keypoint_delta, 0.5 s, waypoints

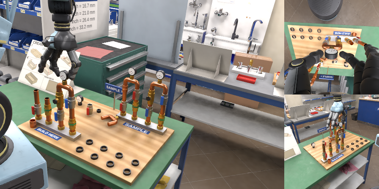R -288 392 981, 3 100 -6, -88 5 48, 50, tips 0 -38 175, 30 106 171, 0 35 178, -30 106 171. Base. Camera 718, 4 42 90, 100 -9 0

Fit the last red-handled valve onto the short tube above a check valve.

R504481515504500498494500501t500498500i500518487m500502500r500518486 B500500500
